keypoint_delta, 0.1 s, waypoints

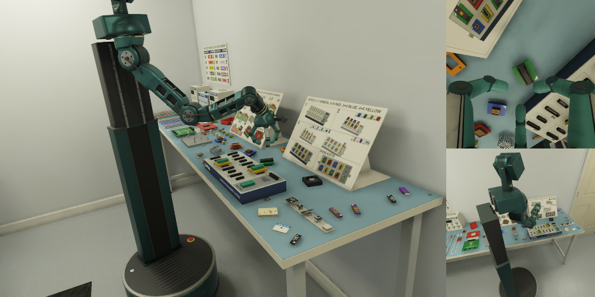R 145 422 1232, 0 100 0, -86 0 -51, 46, tips 0 -31 137, 27 16 136, -27 16 137. Base. Camera 509, -4 32 95, 99 11 0

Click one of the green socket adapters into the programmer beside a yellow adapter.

R499515497504501502496500498t500500500i500500500m500500500 B500500499
